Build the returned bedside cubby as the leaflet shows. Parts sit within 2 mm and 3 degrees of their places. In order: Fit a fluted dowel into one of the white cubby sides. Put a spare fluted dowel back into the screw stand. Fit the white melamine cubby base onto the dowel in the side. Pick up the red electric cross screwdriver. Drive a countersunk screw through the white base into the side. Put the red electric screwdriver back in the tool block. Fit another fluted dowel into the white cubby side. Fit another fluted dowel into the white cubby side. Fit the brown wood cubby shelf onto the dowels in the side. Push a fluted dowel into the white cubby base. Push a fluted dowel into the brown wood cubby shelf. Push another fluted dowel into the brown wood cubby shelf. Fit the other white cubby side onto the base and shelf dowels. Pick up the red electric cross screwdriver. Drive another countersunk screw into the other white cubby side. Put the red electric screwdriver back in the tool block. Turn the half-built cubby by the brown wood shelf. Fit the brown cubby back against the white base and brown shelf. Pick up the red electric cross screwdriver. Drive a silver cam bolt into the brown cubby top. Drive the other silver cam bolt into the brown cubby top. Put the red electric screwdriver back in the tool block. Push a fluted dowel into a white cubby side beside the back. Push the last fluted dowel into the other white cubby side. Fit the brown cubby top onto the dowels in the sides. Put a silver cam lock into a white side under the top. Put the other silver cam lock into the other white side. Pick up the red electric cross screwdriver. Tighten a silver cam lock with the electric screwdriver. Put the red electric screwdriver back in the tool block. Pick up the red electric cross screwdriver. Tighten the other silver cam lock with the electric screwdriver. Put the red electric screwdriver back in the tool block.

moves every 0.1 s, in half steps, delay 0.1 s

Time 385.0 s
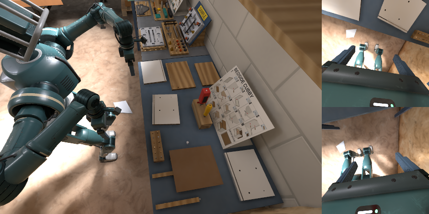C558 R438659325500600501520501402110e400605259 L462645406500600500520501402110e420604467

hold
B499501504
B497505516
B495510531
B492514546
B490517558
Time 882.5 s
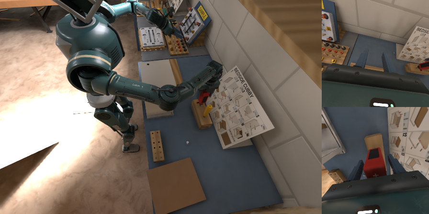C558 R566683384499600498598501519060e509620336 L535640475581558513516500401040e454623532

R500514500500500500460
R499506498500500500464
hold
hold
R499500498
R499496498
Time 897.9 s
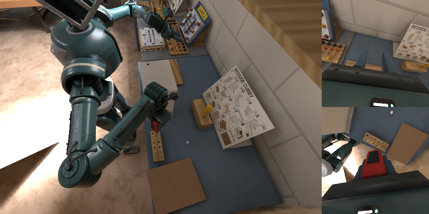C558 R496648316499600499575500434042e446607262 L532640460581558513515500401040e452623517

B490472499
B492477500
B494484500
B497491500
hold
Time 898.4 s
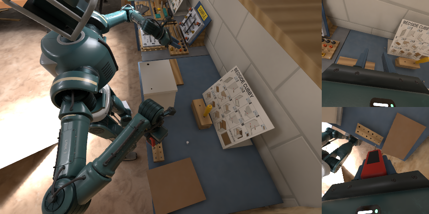C558 R493648304499600499575500434042e444607250 L530640448581558513515500401040e450623506

hold
hold
hold
hold
hold
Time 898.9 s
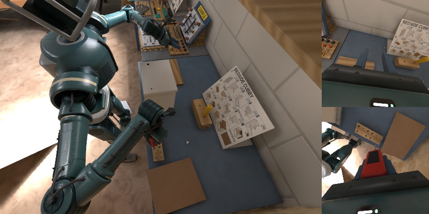C558 R493648304499600499575500434042e444607250 L530640448581558512515500401040e450623506

hold
R502494506 L497500497500504500490
R507490512502500499500 L494500491501508502500
R516478530504500500500 L486500482502520506500
R526466550506500500500 L477498470503532507500
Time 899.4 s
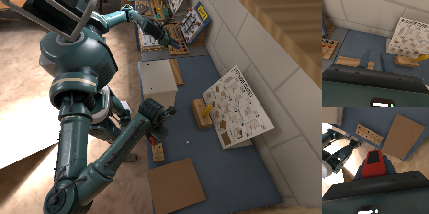C558 R495646307499600501575501434042e448607251 L529640446580559507508501400030e448623507

R533452567508500499500 L470498462504542509500
R536442578511498500500 L464500454503552514500
R532436586511498500500 L458500450503556514500
R526436587508500499500 L456498449505556513500
R519432585506500500500e580468554 L456498449505556513500
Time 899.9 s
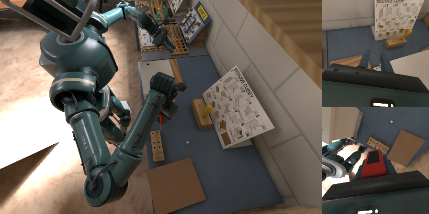C558 R504629331499600509575507435042e472604261 L518640432566569471457504410030e442619510

R511430586504498500500e573458559 L457498451505556513500
R502430585e562442564 L458498454503554514500
R493430585498498501500e547424563 L460498460503548512500
R485430581e532414565 L469498471504536509500
R477432582496500500500e524414570 L480498482502522506500
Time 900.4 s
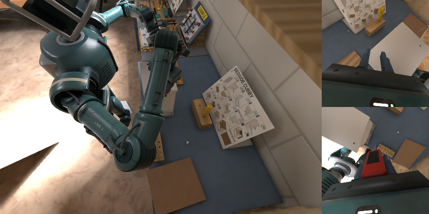C558 R502611353498600509576508436042e487587279 L508639422542576451424500435030e444617510

R470436581493502499500e515414576 L490500491501512502500
R463438579491502499500e507416577 L497500497
R459446575490502497500e502428577
R459458566492502497500e501446573
R468480549493502499500e503468555
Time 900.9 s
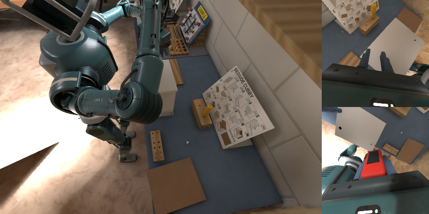C558 R492598372499600501575501434042e489567300 L507639421540576449422500438030e445617509

R479498534496502500500e503482535
R490510517e502494516
R496514506
R500510500
R500504500
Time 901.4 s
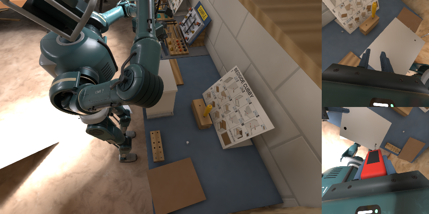C558 R489600376499600499575500434042e490565305 L507639421540576449422500438030e445617509

R500500500
hold
hold
R499500498 L500508500501500502500
R499504496 L500518500
R500512494 L501534497
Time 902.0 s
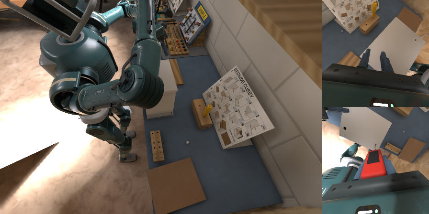C558 R489601376500600499575500434042e490566304 L507642421540577450422500438030e445618509

R499518492501500502500 L500544496
R499520492 L500542496
R499518496 L499534498
R499512498 L500526500
R500506500 L499520503
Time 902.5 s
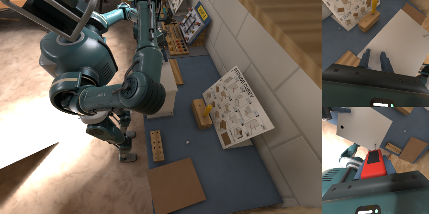C558 R489605375499600499575500434042e491568302 L507650420540576449422500438030e443622509

L501516502
L501518502
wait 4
R503498503
hold
hold
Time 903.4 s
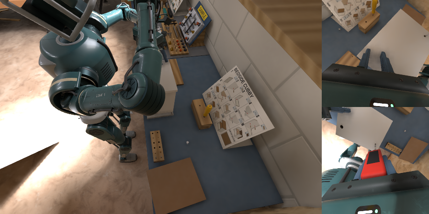C558 R489606375499600499575500434042e491568302 L507650420541575448422500438030e443622510

hold
hold
hold
R504498500
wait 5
R501500504
hold
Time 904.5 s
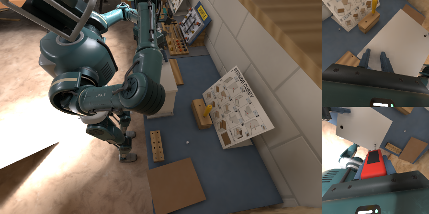C558 R489606375499600499575500434042e491568302 L507650420541575448422500438030e443622510

hold
R503498501
hold
hold
hold
R502498499
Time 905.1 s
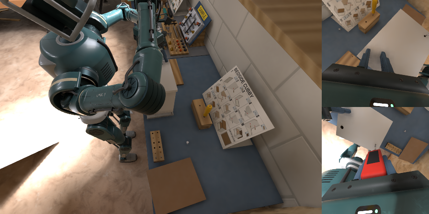C558 R489606375499600499575500434042e491568302 L507650420541575448422500438030e443622510

hold
hold
hold
R503502501
R503504501
R503506501
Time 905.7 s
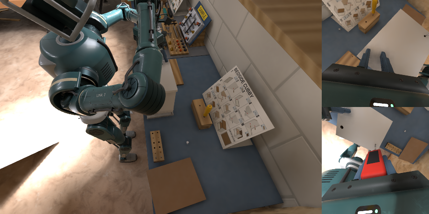C558 R489606375499600499575500434042e491569302 L507650420541575448422500438030e443622510

R503506501
R503504501
hold
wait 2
R503502501
R503506501
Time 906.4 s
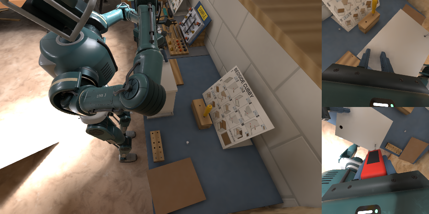C558 R489608375499600499575500434042e491569302 L507650420541575448422500438030e443622510

R502510499
R502512499
R503514501
R503514501
R503508501
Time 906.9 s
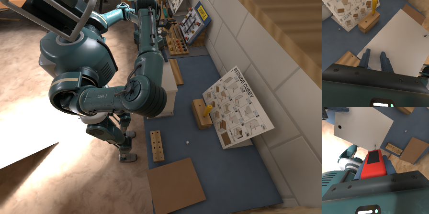C558 R489611375499600499575500434042e492571302 L507650420541575448422500438030e443622510

R503504501
R503504501498500501500
hold
hold
hold
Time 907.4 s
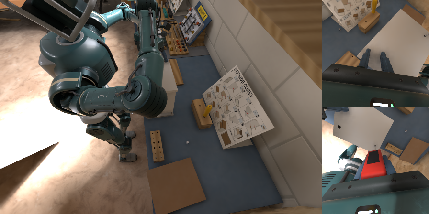C558 R489611375499600499575500434042e492571302 L507650420541575448422500438030e443622510

hold
hold
hold
R503506501
R503508501
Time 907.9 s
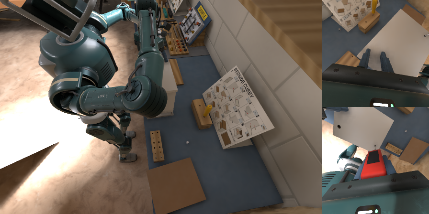C558 R489611375499600499575500434042e492571302 L507650420541575448422500438030e443622510

R503512501
R503516501
R503520501
R502524499
R502526499
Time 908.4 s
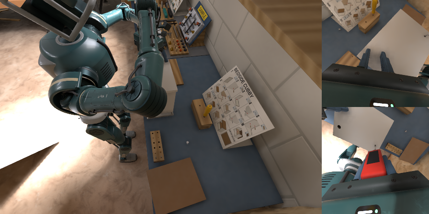C558 R489611375499600499575500434042e492571302 L507650420541575448422500438030e443622509

R504528500
hold
hold
hold
hold
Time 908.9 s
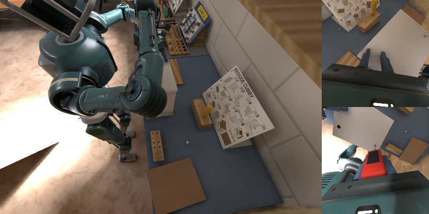C558 R489612375499600499575500434042e493571302 L507650420541575448422500438030e443622509

R503526501
R503526501
hold
R504526500
hold
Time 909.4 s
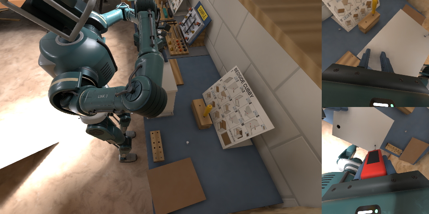C558 R489612375499600499575500434042e493571302 L507650420541575448422500438030e443622509

hold
hold
R504524500
hold
R503524501
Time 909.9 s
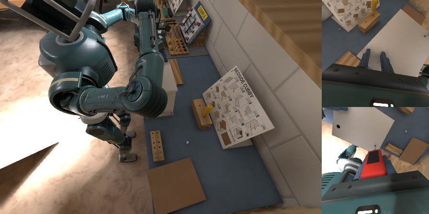C558 R489613375499600499575500434042e493572302 L507650420541575448422500438030e443622509

hold
hold
R504524500
hold
hold
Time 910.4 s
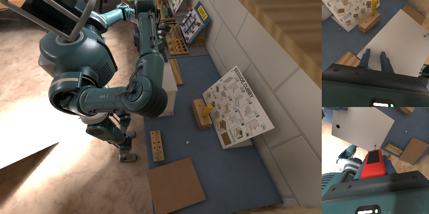C558 R489613375499600499575500434042e493572302 L507650420541575448422500438030e443622509

hold
R503522501e500502494
hold
R503522501
hold
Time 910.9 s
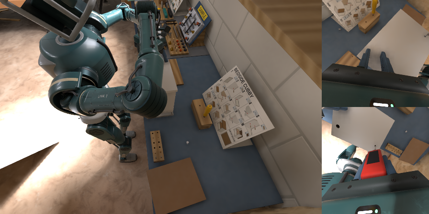C558 R489614375499600499575500434042e492571302 L507650420541575448422500438030e443622509

R504522500
hold
hold
hold
R503522501
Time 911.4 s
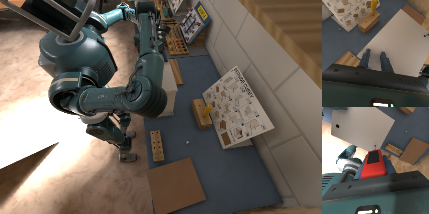C558 R489614375499600499576500434042e493571302 L507650420541575448422500438030e443622509

hold
hold
hold
hold
R504522500
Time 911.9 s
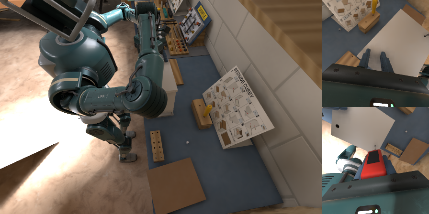C558 R489614375499600499576500435042e493571302 L507650420541575448422500438030e443622509

hold
hold
hold
hold
R502522499
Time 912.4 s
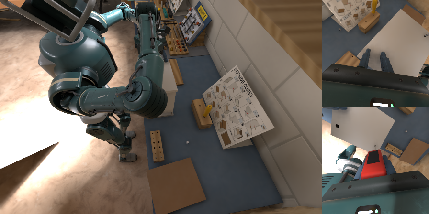C558 R489615375499600499576500435042e493572302 L507650420541575448422500438030e443622509

hold
hold
R504522500
hold
hold
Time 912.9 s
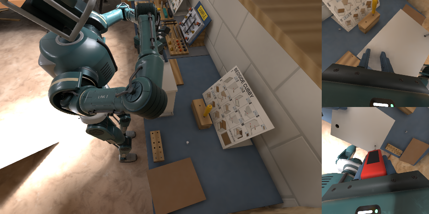C558 R489615375499600499576500435042e493572301 L507650420541575448422500438030e443622509

hold
hold
hold
hold
R503522501
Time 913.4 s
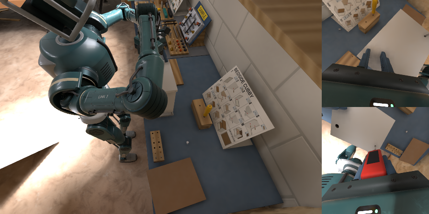C558 R489615375499600499576500435042e493572301 L507650420541575448422500438030e443622509

hold
R503524501
hold
hold
R504524500
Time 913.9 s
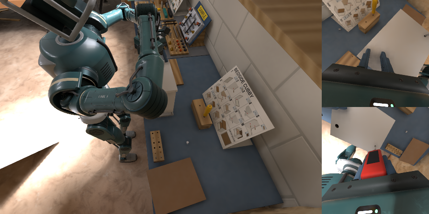C558 R489615375500600499576499435042e493572302 L507650420541575448422500438030e443622509

hold
hold
R504524500
hold
hold
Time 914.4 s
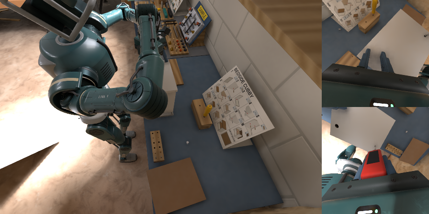C558 R489615375499600499576500435042e493572302 L507650420541575448422500438030e443622509

R503524501
R503526501
hold
hold
R504526499
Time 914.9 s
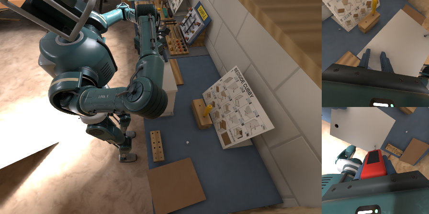C558 R489616375499600499576499435042e493572302 L507650420541575448422500438030e443622509

hold
hold
R504526500
hold
hold
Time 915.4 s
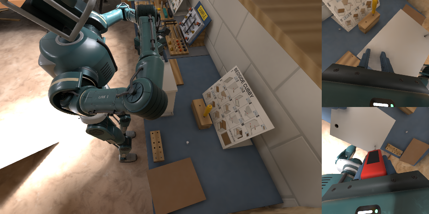C558 R489616375499600499576500435042e493572301 L507650420541575448422500438030e443622509

R503526501
hold
hold
hold
hold
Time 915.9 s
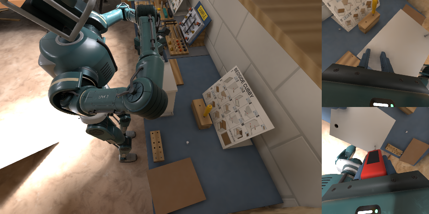C558 R489616375500600499576499435042e493572301 L507650420541575448422500438030e443622509

hold
hold
hold
R504526500
hold
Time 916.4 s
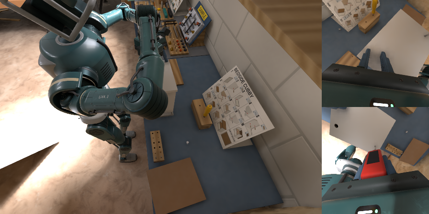C558 R489616375499600499576500435042e493572302 L507650420541575449422500438030e443622509

hold
hold
hold
hold
hold
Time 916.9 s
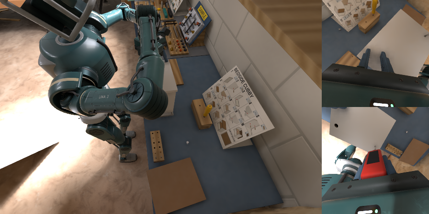C558 R489616375499600499576500435042e493572302 L507650420541575449422500438030e443622509

R504528499
hold
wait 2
R504522500
R504514500
R504498500
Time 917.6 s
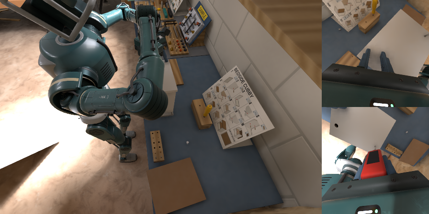C558 R489616375499600499576500435042e493573301 L507650420541575448422500438030e443622510

R503480501
R503456501
R503442501
R503454501
R503476501
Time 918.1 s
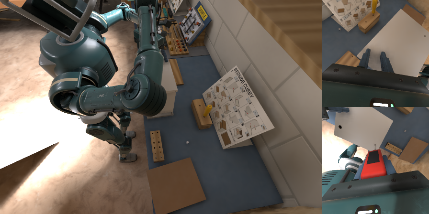C558 R489606375499600499575500434042e491569302 L507650420541575449422500438030e443622509

R503490501
hold
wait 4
R503502501
hold
hold
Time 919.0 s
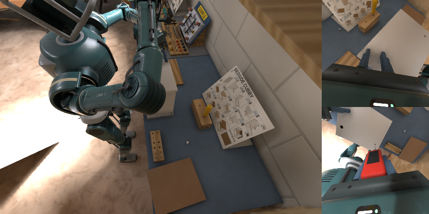C558 R489605375499600499575500434042e491569303 L507650420541575449422500438030e443622510

hold
L500506500e507492497
L500490500
R500500500 L500458500
L500428500
L498430501
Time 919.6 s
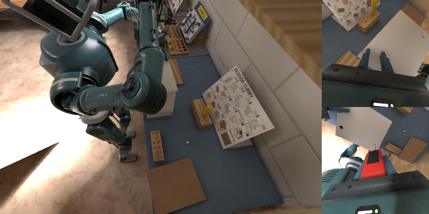C558 R489606375499600499575500434042e491569303 L507642420540577449422500438030e445618509

L500448500
L500474500
hold
L499500498
hold
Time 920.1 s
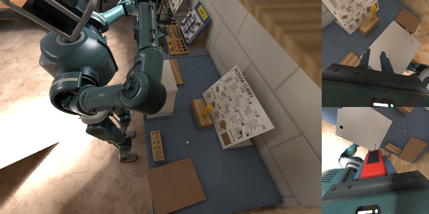C558 R489606375499600499575500434042e491569303 L507635420540577450422500438030e447615509

L500500500
R504498500499498498500
R512498502499494496500e496494501
R526500500496486491500
R543500500495480483500
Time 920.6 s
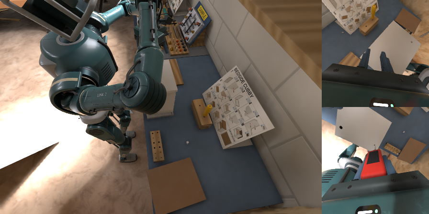C558 R491606375501600498577498436042e491568303 L507635420540577450422500438030e447615509

R561500502493472477500e501496508
R572500502490466474500e494486507
R576498502489464472500e493488505
R576498502491462471500e499498503
R577498504491462471500e504506499
